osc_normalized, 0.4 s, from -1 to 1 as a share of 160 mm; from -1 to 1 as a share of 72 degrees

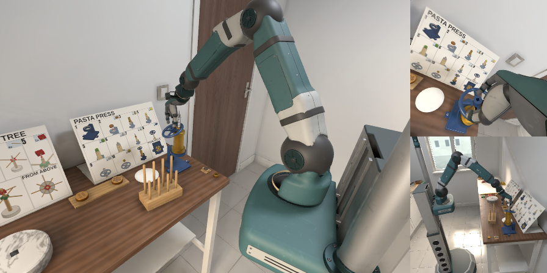R 611 -216 1127, -3 10 -99, 87 -49 -7, 26, tips 15 18 124, 15 76 125, 7 44 75. Base. Camera 78 519 1528, 39 -80 -45, -88 -47 8

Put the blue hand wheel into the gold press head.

[0.143, -0.127, -0.048, -0.024, 0.058, 0.060, 0.45, 0.000, 0.000, 0.000, 0.000, 0.000, 0.000, 0.000, 0.000, 0.000, 0.000, 0.000, 0.000]
